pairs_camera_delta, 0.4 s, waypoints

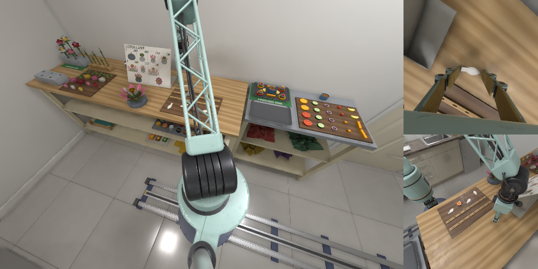R -150 -455 1210, -1 57 82, 99 -13 10, 76. Base. Camera 745, 0 -58 -81

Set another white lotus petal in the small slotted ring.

position x=+0 y=-6 z=-8 rotation rx=+0.0 ry=-0.1 rz=+0.0 grip=+1 | base forward=+0 left=+0 turn_left=+0.0
